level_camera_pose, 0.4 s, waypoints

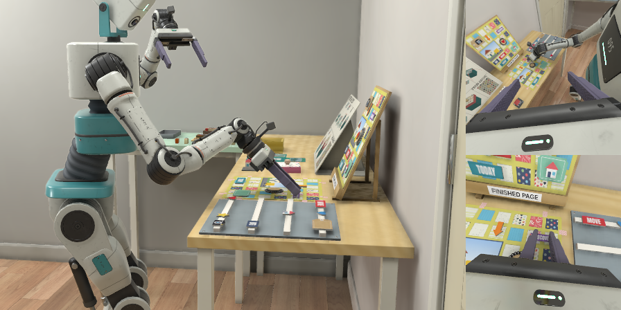R 195 414 1682, 71 70 -10, -14 0 -99, 29. L -163 37 2009, 39 65 -65, -87 3 -50, 128. Base. Camera 1236, 0 18 98, 100 0 0
R549603670571570490486500401029 L459509752539565435413503450128 B500500500

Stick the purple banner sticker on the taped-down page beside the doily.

R548606670569571490486500401029 L460509752539565435413502450128
